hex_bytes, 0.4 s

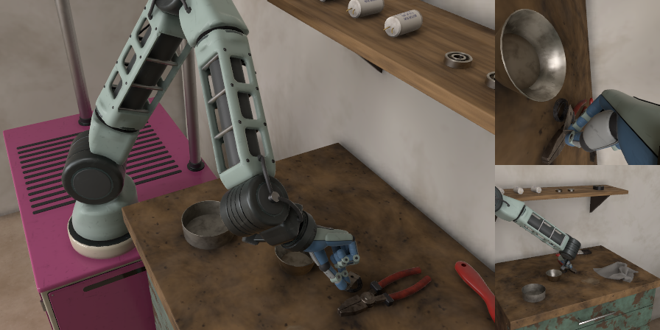R 162 640 564, 42 78 -45, 73 0 68, 0, tips 12 33 105, 15 43 106, 5 37 56, -8 35 50, -18 34 45. Camera 682, 0 58 81, 100 0 0

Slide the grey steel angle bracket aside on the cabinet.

894850859800800800FF1800800800800800800800800800800800800800800800
